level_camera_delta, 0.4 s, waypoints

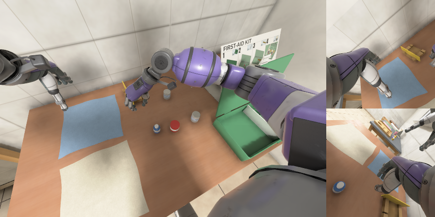R -105 417 308, -8 99 9, -90 -4 -42, 26, tips 15 26 124, 24 68 125, 6 67 125, -10 40 67. L -307 281 258, 0 100 0, 34 1 -94, 96, tips 15 12 123, 21 -106 124, 4 -106 125, -13 -107 122. Base. Head -25 55. Camera 544, 0 82 57, 100 0 0

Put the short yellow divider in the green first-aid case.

R430543617512491501499t500500500m500500500r500500500 L500500500500500500500 B500500500 E501500
